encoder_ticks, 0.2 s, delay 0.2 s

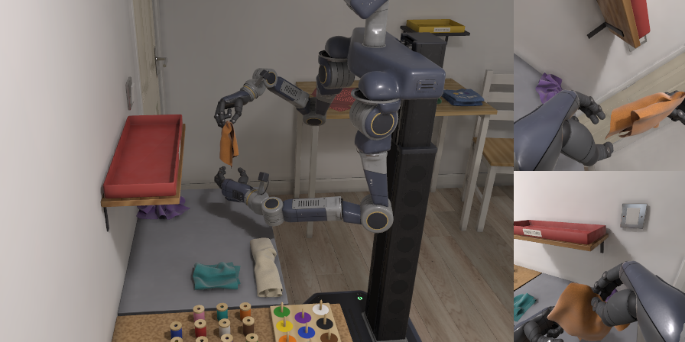R joints -101 -46 107 123 67 -61 32, 454 -145 288, 16 65 -74, 96 6 26, 0, tips 17 46 121, 24 59 125, 6 57 125, -10 43 56, -22 42 51. L joints 9 -4 -23 86 106 -42 -14, 447 -63 160, -1 -99 12, -100 1 0, 38, tips 15 -20 125, 23 -73 125, 6 -73 126, -10 -40 66, -21 -39 60. Torso joints 580. Base. Camera 524 1514 942, -9 -89 -44, -100 10 0
895,1530,3269,3448,2815,1356,2416,0,17,46,121,24,59,125,6,57,125,-10,43,56,-22,42,51,2154,2007,1790,3023,3251,1573,1890,38,15,-20,125,23,-73,125,6,-73,126,-10,-40,66,-21,-39,60,580,0,0,2048

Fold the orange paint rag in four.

895,1530,3269,3448,2815,1356,2416,0,18,59,114,21,48,120,5,47,120,-10,43,56,-22,42,51,2130,2016,1761,3021,3271,1626,1875,37,15,-21,124,23,-72,125,6,-73,125,-10,-40,66,-21,-39,60,580,0,0,2048
